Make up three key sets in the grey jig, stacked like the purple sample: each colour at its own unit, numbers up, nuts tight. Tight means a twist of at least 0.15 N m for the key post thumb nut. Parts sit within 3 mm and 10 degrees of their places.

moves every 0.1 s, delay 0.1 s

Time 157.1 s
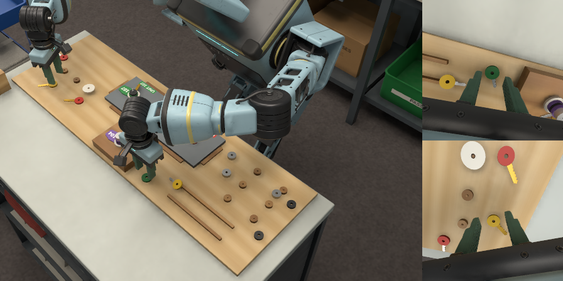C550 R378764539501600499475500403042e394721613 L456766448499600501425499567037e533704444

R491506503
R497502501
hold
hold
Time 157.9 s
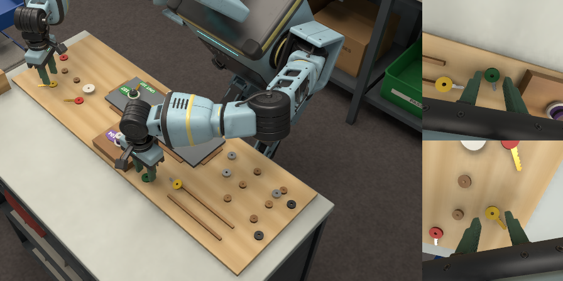C550 R374766540500600500479500402042e394722614 L456770448499600501424499565037e533706444

L500508500
L500503500
hold
hold
L500501500500500500482
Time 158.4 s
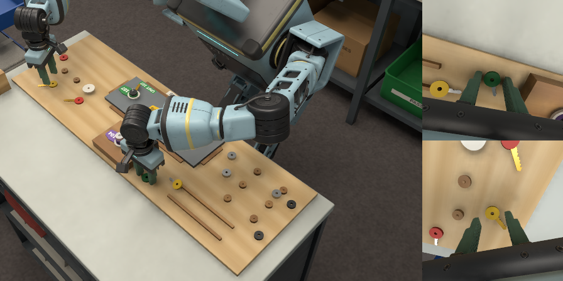C550 R374766540500600500479500402042e395722614 L456772448499600501424499565037e533708443

hold
hold
hold
L500495501
L499485502500501500492
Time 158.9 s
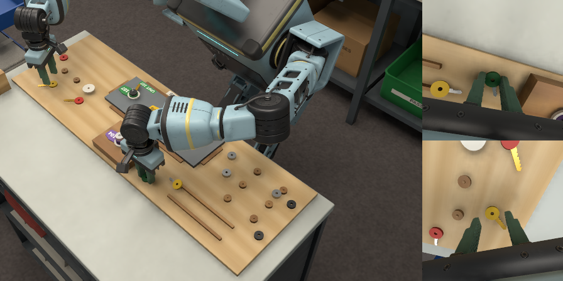C550 R374766540500600500479500402042e394722614 L456772448499600500424499565025e533707443

L497475511500505500500
L495469525500513500500
L492470540500520500500
L490474550500525500500e484483515
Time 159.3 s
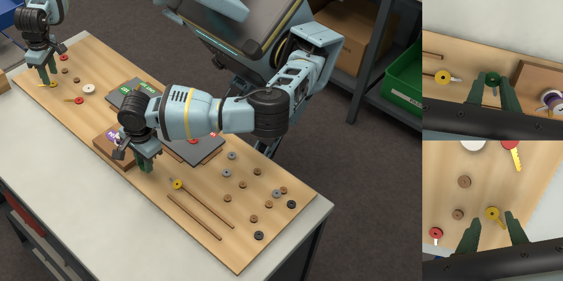C550 R374766540500600500479500402042e394722614 L455763454499600500430499572025e532703445

L489482557500529500500
L488490560500530500500
L487498562500531500500
L487502562500531500500
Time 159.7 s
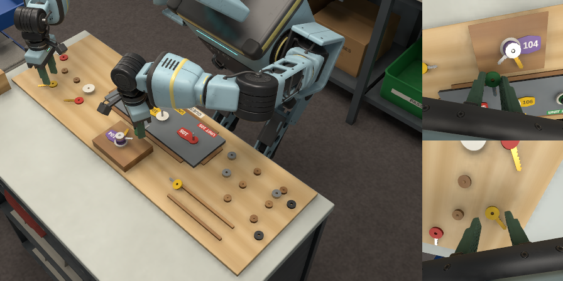C550 R374766540500600500479500402042e395722614 L450755478499600500465500594025e524698452

L487504562500531500500
L487505561501530500500
L488505558501529500500e473501529
L489506552500526501500e475502529
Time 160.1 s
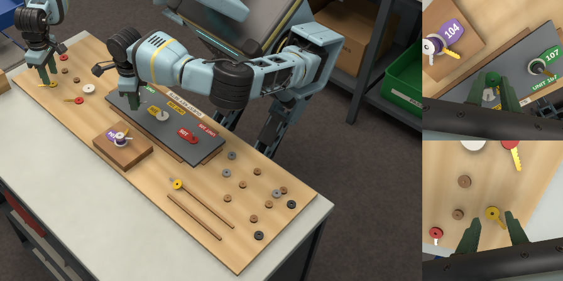C550 R374766540500600500479500402042e395722614 L444756505500600500512500599025e510699463

L492507541500520501500
L494509528501514500500
L496507515501508500500
L499503506500503500500
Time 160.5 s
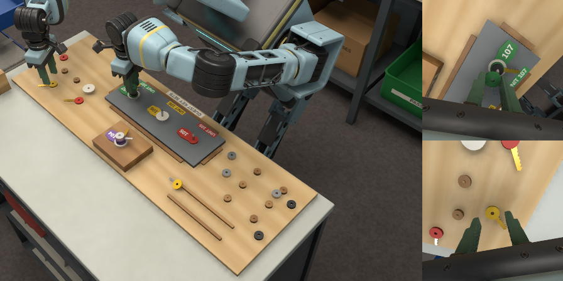C550 R374766540500600500479500402042e395722614 L441759523500600500542500591025e501701474

hold
hold
L500500499
hold
R500501500500499500496
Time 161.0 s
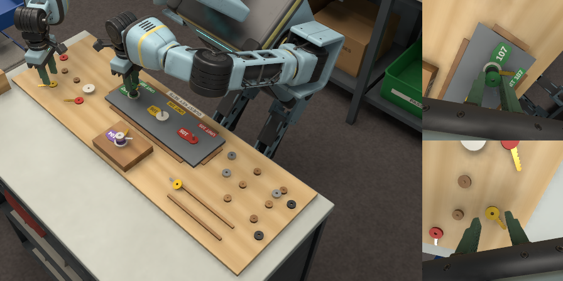C550 R374766540500600500479500402042e395722614 L441760525500600501545500590025e500701475

R500502500 L500502499
R500504500 L500504499500500501500
R500505500500499500500 L500505500
R500506500 L500505500
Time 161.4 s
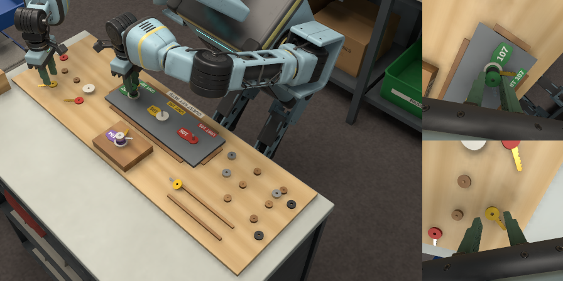C550 R374767540500600500480500402038e395723614 L441761525499600500544500590025e500702474

R500505500 L500505500
R500505500 L500505500
R500505500 L500504500
R500506500 L500504500
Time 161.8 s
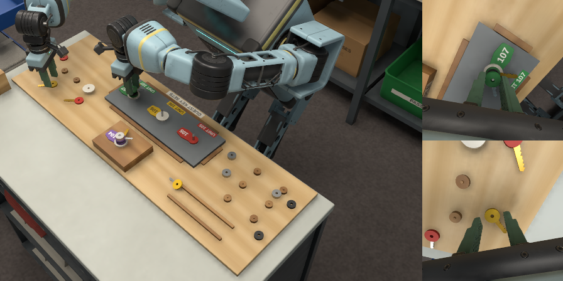C550 R374769540500600500480500402038e394724614 L440763525499600500544500590025e500703474

R500506500 L500505500
R500505500 L500505500
R500505500
R500505500
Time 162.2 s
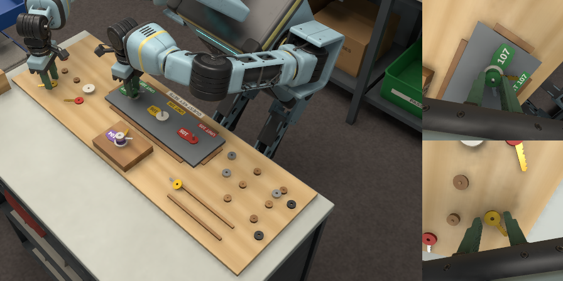C550 R374772540500600500480500402038e394724615 L441765525499600501545500590025e500704474

hold
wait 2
L500500500
hold
hold
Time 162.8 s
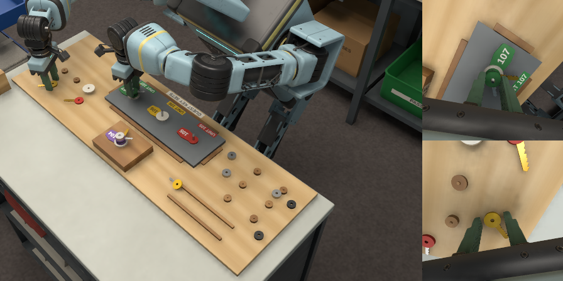C550 R374773540500600500480500402038e394725615 L441765525499600501544500590025e500704474

hold
R500500500500499500480 L500500500500500500510
L500500500500500500509
hold
hold
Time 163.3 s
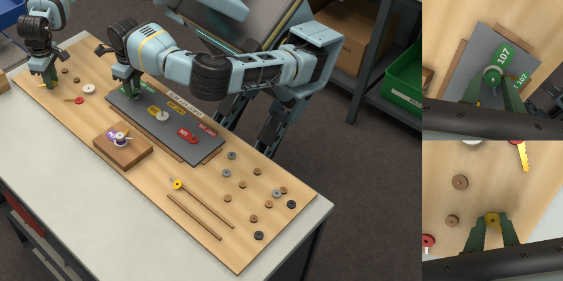C550 R374773540500600500481500402025e394725615 L441765525499600500545500590034e500704474

R501497500500501500500 L500497500
R502489499500502500500 L501488499
R509483496500506500490 L506483491
R522485490500515500500 L518487475500499500500
R536489484501523500500 L528494461
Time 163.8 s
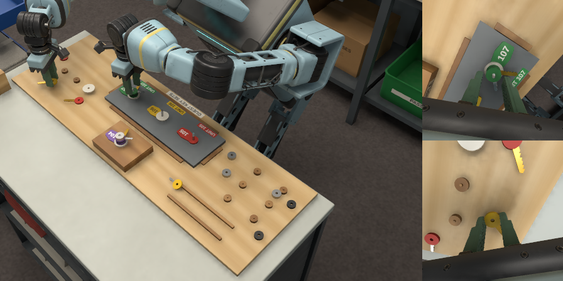C550 R376769539500600499477499403025e394724614 L441760523499600500545500590034e501702472

R546490480501530500500 L534498453500499500500
R551490478501534500500 L537500450
R553491478500536499500e500490477 L537500450500499499500e547500462
R554492477500537499500 L537500450e548501467
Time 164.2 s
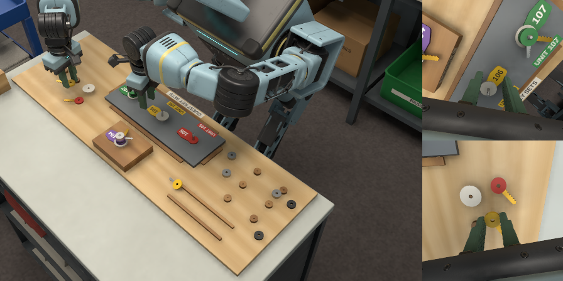C550 R395764531499600500439500421025e394722608 L455759504498600500543500590034e517701455

R553492477500537500500 L537500450500499499500e550502471
R553492477500536500500 L537500449
R554492477500536500500 L537500450500499499500
R554493477500537500500 L537501450
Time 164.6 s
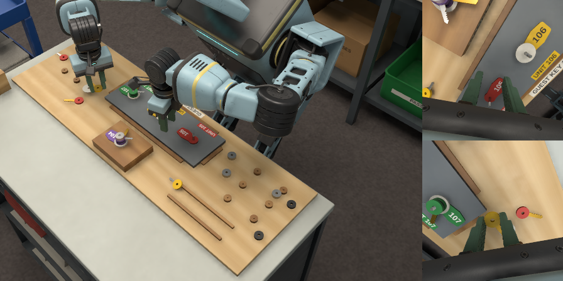C550 R418760521500600500407500464025e395717594 L471759482499600501542500591034e539702442

R554495477500537499500 L537502450499499500500
R553497476500537499500e516485458 L537503450499499500500e551509491
R553498477500537500500 L536503450500498499500e548508495
R550498478500535500500 L536503450e547509498
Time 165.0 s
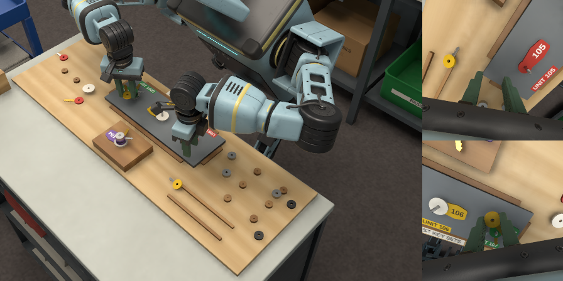C550 R442758511500600500402500518025e401711576 L488760460499600500541500591034e562707436

R544502482500530500500 L537503450
R534504485500524500500 L536502450500499500500
R524506489500517500500 L536503451
R514506494500510499500 L536503451500499499500
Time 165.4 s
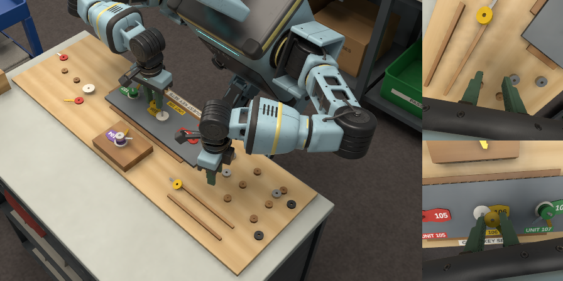C550 R461759503500600500420500560025e410706561 L503761438499600501539500592034e581712436

R506504498 L536503451
R501501500499501500500 L535504452499499500500e522504506
R500500500 L533504455499499500500
R500500500500500500500 L528504462500499500500
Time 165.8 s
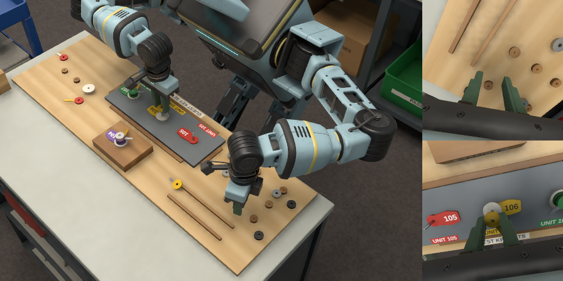C550 R465760501500600500425501567025e412707558 L519762416499600501538500592034e594716438

L519508473500499500500
R499500500 L510509484
L505505494
L501501499
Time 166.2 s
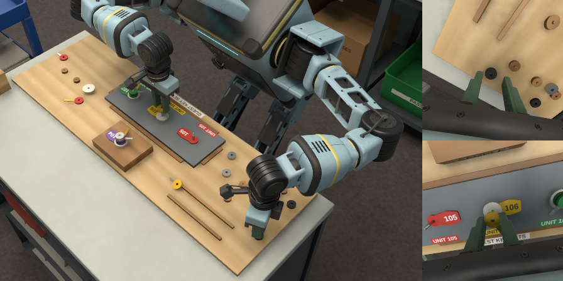C550 R465760501500600500425501567025e412707558 L528765403499600501537500593034e597718439

hold
hold
L500500500
hold
R501501500 L500502500
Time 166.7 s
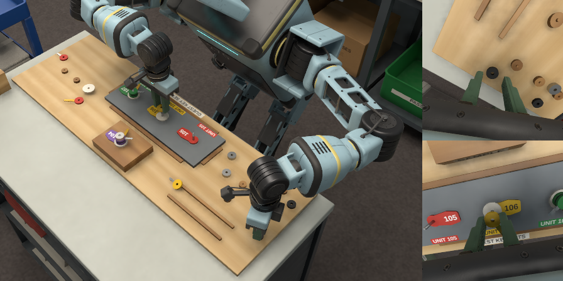C550 R465760501500600500425501567025e412707558 L528766403499600500537500593034e597718439

R502503500 L500504500
R502505500499499500500 L500505500
R502505500 L500505500
R501505501 L500505500
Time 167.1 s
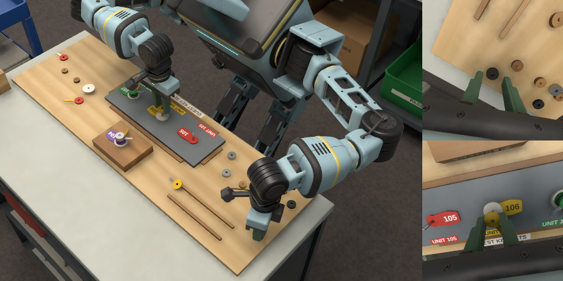C550 R465761501500600499425501566025e412707558 L528767403499600500537500593034e597719439

R500505501 L500506500
R500507500 L500506500
R500509500 L499505499
R500511500 L499505499
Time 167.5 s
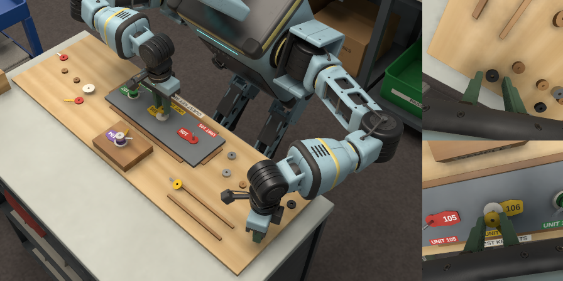C550 R466762501500600498425501566025e411707558 L529769403499600500537500593034e598720439

R500513500 L499505500
R500515500 L500505500
R500515500 L500506499
R500515500 L499504499
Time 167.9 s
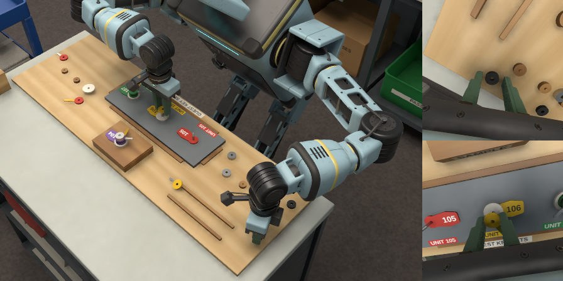C550 R466763501500600498425501566026e411708557 L529771403499600500537500593034e598720439

R500516500
R500517500
R500515500
R500500500501500500490 L500501499
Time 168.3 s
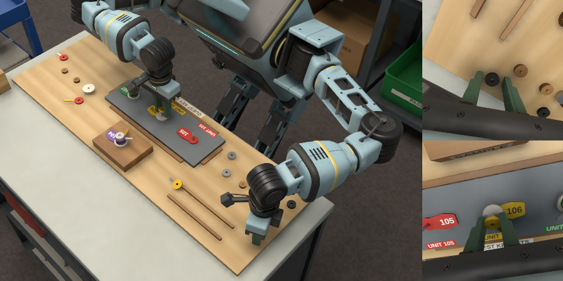C550 R465765501500600498425501566025e411709557 L528772403499600500537500593034e598720439

R500499500501500500490
R501500499500500499490
hold
hold
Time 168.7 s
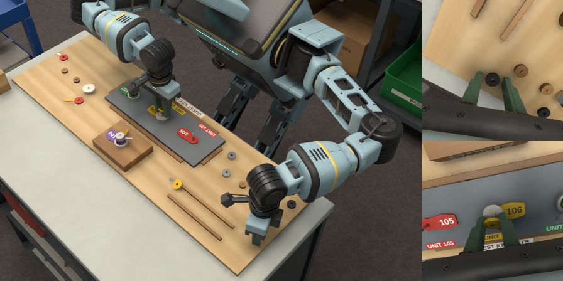C550 R466765501500600499425501566025e411709557 L528772403499600500537500593034e598720439

hold
R500501500
R500502500
R500504500
R500506500
R500507500
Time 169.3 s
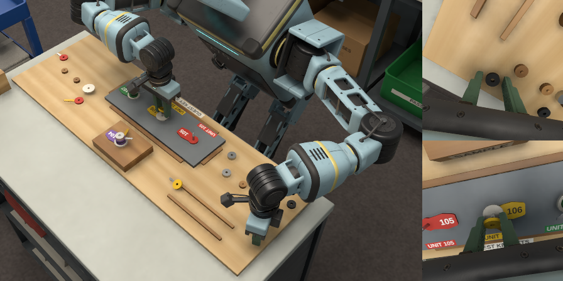C550 R466765501500600498425501566025e411709557 L528772403499600500537500593034e598720439

R500509500
R501511500
R501510500
R501511500
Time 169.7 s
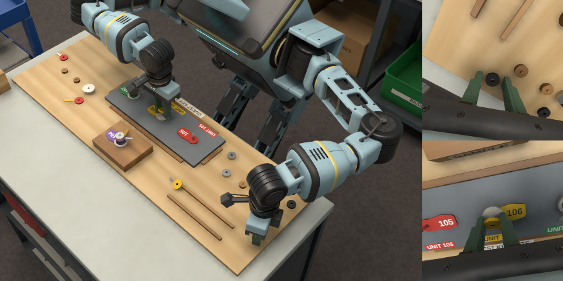C550 R465766501500600498425502566025e411710557 L528772403499600500537500593034e598720439

R501511500501500500500
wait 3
R501509500
R500507500
R500505500
R500504500
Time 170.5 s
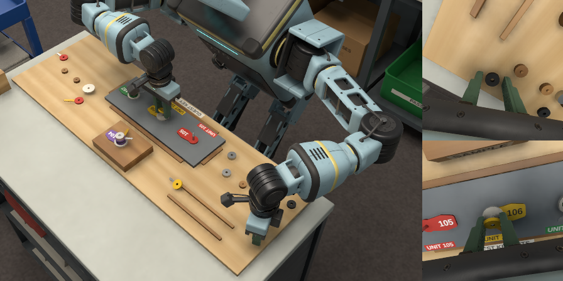C550 R465766501500600498425501566025e411710557 L529772403499600500537500593034e598720439

R500503500
hold
R499503499
hold
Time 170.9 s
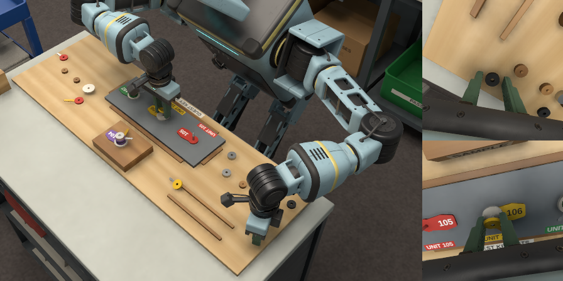C550 R465766501501600499425501566025e411710557 L529772403499600500537500593034e598720439

hold
R500504500
R501503500
R501503499
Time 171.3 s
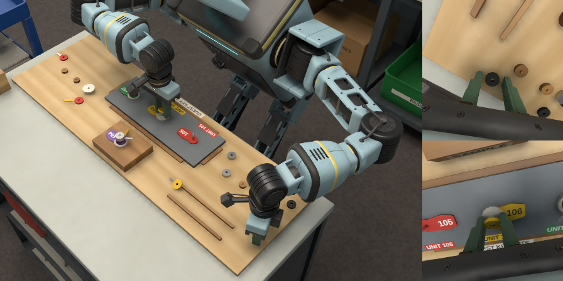C550 R465766501501600499425501566025e411710557 L529772403499600500537500593034e598720439

R501503498
hold
R500504497
R499503497
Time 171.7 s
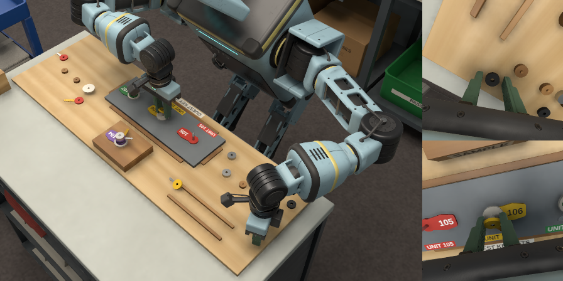C550 R466766501500600499425501566025e411710557 L529772403499600500537500593034e598720439

R498503498
R497503499
R498503500
R498503501
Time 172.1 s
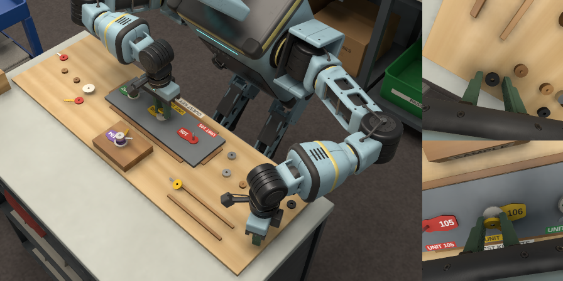C550 R465766501501600499425501566025e411710557 L529772403499600500537500593034e598720439

hold
hold
R499503501
R500504502
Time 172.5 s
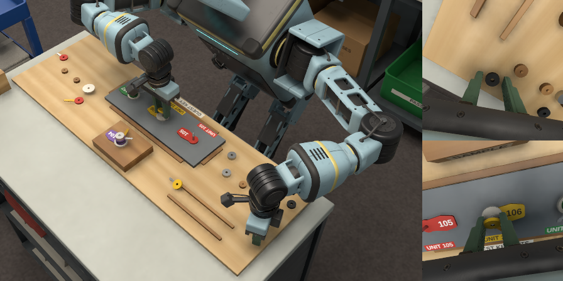C550 R465766501501600499425501566025e411710557 L529772403499600500537500593034e598720439

R501503501
hold
R501503501
R502503500
